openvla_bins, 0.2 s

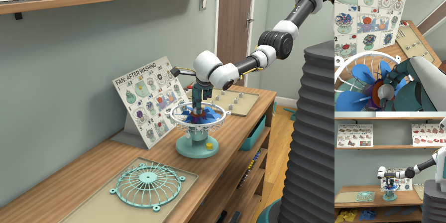R 113 -12 1144, 2 91 41, -1 -41 91, 24, tips 14 24 124, 24 63 126, 6 64 125, -10 43 56, -22 41 51. Base. Camera 627, -2 -91 -41

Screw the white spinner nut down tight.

128 128 128 128 130 128 26 128 128 128 128 128 128 128 128 128 128 128 128 128 128 128 128 128 128
